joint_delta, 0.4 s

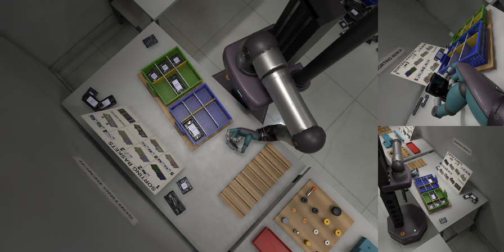R joints -86 87 9 101 -73 97 -80, 256 261 839, 95 31 0, 31 -95 0, 31, tips 16 15 109, 16 78 108, 7 45 63, -10 42 56, -22 42 51. Torso joints 733. Base. Camera 473 262 1972, -7 -15 -99, -89 45 0

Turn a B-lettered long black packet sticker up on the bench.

R461535548486545530540485t500511499i501491498m500500500r500500500l500500500 T503 B500500500
